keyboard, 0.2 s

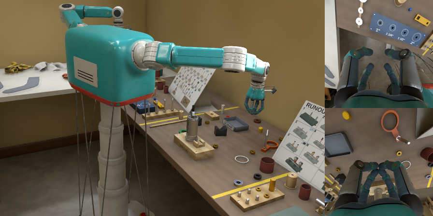R 444 605 1455, -1 100 1, -56 0 -83, 4, tips 0 -11 120, 8 0 119, 0 7 119, -9 0 119. L -257 447 2056, 0 100 0, 100 0 1, 40, tips 0 27 123, 27 0 123, 0 -26 123, -27 0 123. Base. Camera 771, 1 38 93, 100 -3 0

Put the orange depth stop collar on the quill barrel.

R> d17 f1 s20 e15 z14 thumb 0 -4 3 index 7 0 4 middle 0 8 4 ring -7 0 4
